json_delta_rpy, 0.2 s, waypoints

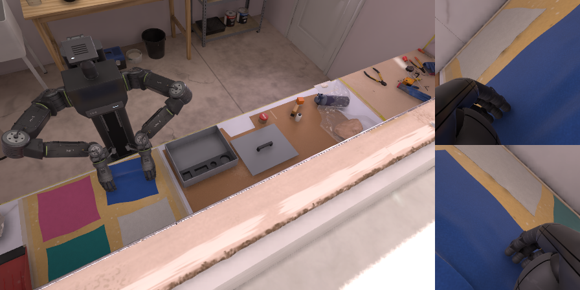R 492 -92 15, 3 3 -100, 100 -5 3, 64, tips 12 2 105, 18 79 105, 3 79 106, -11 79 103, -22 77 91. L 513 82 14, 2 -4 -100, -99 15 -3, 68, tips 12 3 104, 18 -78 106, 3 -78 105, -11 -79 103, -23 -78 90. Base. Camera 1214 41 1248, -47 31 -83, 46 89 7

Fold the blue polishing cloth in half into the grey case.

{"right": {"position": {"x": -0.1, "y": -0.2, "z": -2.2}, "rotation": {"roll": 0.0, "pitch": -0.1, "yaw": 0.0}, "grip": 0.93, "thumb": {"thumb_x": 0.0, "thumb_y": -11.3, "thumb_z": -2.0}, "index": {"index_x": -0.1, "index_y": -0.3, "index_z": 0.3}, "middle": {"middle_x": 0.1, "middle_y": 0.5, "middle_z": -0.2}, "ring": {"ring_x": 0.0, "ring_y": 0.3, "ring_z": 0.0}, "little": {"little_x": -0.6, "little_y": 3.0, "little_z": -1.6}}, "left": {"position": {"x": 0.3, "y": 0.1, "z": -1.6}, "rotation": {"roll": 0.0, "pitch": -0.3, "yaw": 0.0}, "grip": 0.91, "thumb": {"thumb_x": 0.0, "thumb_y": 4.9, "thumb_z": -0.8}, "index": {"index_x": 0.1, "index_y": -0.3, "index_z": 0.0}, "middle": {"middle_x": 0.0, "middle_y": -0.5, "middle_z": -0.1}, "ring": {"ring_x": 0.0, "ring_y": -0.2, "ring_z": 0.0}, "little": {"little_x": -0.3, "little_y": -1.3, "little_z": -0.1}}, "base": {"forward": -0.1, "left": -0.1, "turn_left": 0.0}}
